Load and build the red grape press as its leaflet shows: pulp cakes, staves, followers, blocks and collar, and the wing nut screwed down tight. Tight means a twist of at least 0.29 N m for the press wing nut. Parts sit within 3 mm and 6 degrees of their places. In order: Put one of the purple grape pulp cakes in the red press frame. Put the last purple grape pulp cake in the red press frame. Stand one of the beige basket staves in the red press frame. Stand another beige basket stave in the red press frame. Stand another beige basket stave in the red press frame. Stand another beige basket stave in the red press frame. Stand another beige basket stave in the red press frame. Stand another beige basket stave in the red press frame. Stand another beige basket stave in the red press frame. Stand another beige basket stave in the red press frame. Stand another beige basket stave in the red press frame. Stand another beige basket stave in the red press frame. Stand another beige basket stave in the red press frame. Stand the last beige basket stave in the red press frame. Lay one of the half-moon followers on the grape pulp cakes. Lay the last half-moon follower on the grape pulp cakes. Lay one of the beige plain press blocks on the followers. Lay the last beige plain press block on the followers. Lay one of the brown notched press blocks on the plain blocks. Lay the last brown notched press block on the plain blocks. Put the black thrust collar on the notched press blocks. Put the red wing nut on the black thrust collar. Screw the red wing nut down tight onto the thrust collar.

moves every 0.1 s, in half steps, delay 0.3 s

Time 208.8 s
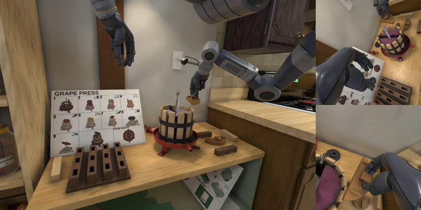C514 R548531441501600500488500599018t514532625i523565625m505565625r490543556l478542551e622514414 L473494378500600500462500408022t515472625i524435625m507435626r490460566l478461560e466455279

R455512464500478500500
R460512476
R477506488500498503500
hold
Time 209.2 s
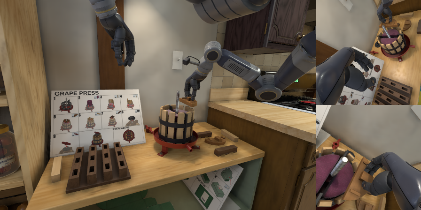C514 R540532433501600500464500593018t514532625i523565625m505565625r490543556l478542551e620515414 L473494378500600500462500408022t515472625i524435625m507435626r490460566l478461560e466455279

R504498499
hold
hold
hold
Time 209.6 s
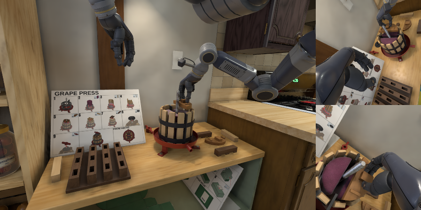C514 R536534431500600500462500593018t514532625i523565625m505565625r490543556l478542551e618515413 L473494378500600500462500408022t515472625i524435625m507435626r490460566l478461560e466455279

R497502497498498501500
R495504494495498504500
R496506495
R500508497
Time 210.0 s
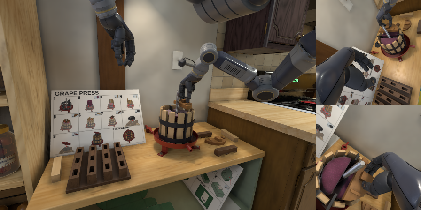C514 R536534431500600500462500592018t514532625i523565625m505565625r490543556l478542551e618515413 L473494378500600500462500408022t515472625i524435625m507435626r490460566l478461560e466455279

R503512497
R504516499e507502499
R503518500
R503518500
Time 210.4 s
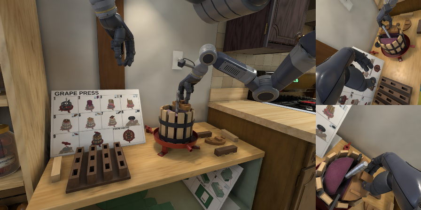C514 R534536430498600498461501592018t514532625i523565625m505565625r490543556l478542551e618516412 L473494378500600500462500408022t515472625i524435625m507435626r490460566l478461560e466455279

R502516499
R503512497
hold
hold
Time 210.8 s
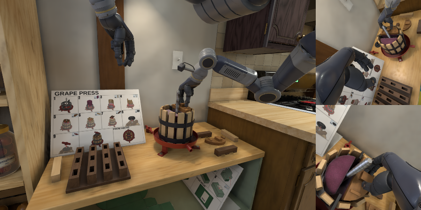C514 R534540430498600498461501592018t514532625i523565625m505565625r490543556l478542551e619517411 L473494378500600500462500408022t515472625i524435625m507435626r490460566l478461560e466455279

hold
Rt501518494i499491497m500492497 L510514481500508500500
Rt500506498i500497499m500497499 L519532461500518500500
Rt500499500i500501500m500501500 L525548443500524500500e522546461
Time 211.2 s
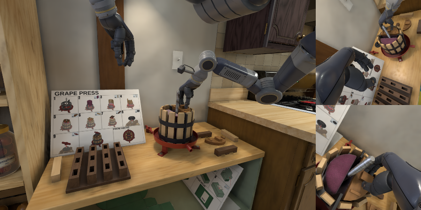C514 R534541430498600498461501592018t514532625i523565625m505565625r490543556l478542551e620518411 L473494378500600500462500408022t515472625i524435625m507435626r490460566l478461560e466455279

R502502499t500498500i500502500m500502500e500500500 L528556436500528500500e528548459
Rt500497500i500503500m500504500 L525550446500526500500e526542463
Rt500496500i500504500m500505500 L519536461500520500500e519530476
Rt501491500i500506500m500507500r500498504l501498503 L512518480
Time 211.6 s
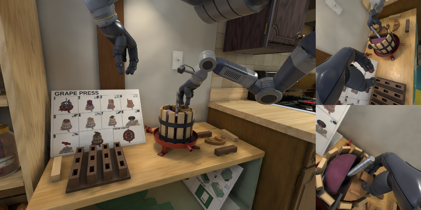C514 R534541430498600498461501592022t514530625i523567625m506566625r490543556l478542551e620518411 L477504367500600500447500415022t515472625i524435625m507435626r490460566l478461560e471464271

R503498500t501491500m500507501r500499504l500499503 L505504493
R504476499t501492500i500504501m501506501r500498507l500499504
R504454499500498500500t501497500l500499502
R513444500502490499500t500501500i500498500m501498500r500500504l501498504
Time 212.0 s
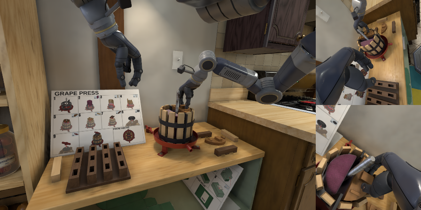C514 R534541430498600498461501592034t514523624i523572625m506572625r490541559l478541553e620517411 L479509362500600500439500420022t515472625i524435625m507435626r490460566l478461560e474468268

R524448501502480496500m500496500r500500502 L503498497
R534470503503472495500t500502500m500496500r500500502l501499503
R541494505505466493500e551498505
R545506504505464493500t500501500m500499500r500500502l500500502e560504497
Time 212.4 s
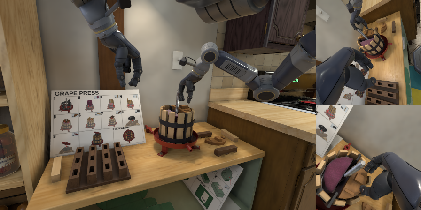C514 R537531430500600498454501589037t515521624i523572625m507574625r490541564l479539557e620514414 L479509362500600500440500420022t515472625i524435625m507435626r490460566l478461560e474468268

R545508504506464495500e560506492
R544508503505464496500
R544510503503464495500
R545514504506464495500
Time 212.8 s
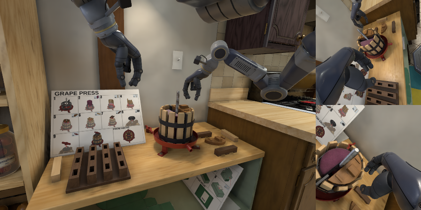C514 R546531432504600503433500574034t515522624i523571625m506571625r490541566l479539559e632515414 L479509362500600500440500420022t515472625i524435625m507435626r490460566l478461560e474468268

R545518504507464496500
R545526504507464496500
R545532504507464496500
R545538504507464496500e559504464
